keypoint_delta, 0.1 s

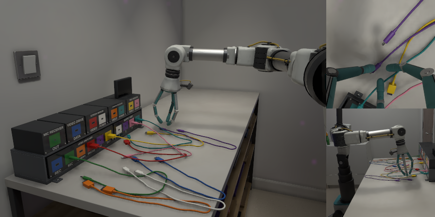R 7 345 1105, -14 98 11, -42 4 -91, 25, tips 0 -19 200, 17 10 199, -17 9 199. Base. Camera 393, 0 25 97, 100 1 0

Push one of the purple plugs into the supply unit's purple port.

R498516502512502495510501486t500500500i500500500m500500500 B500500500
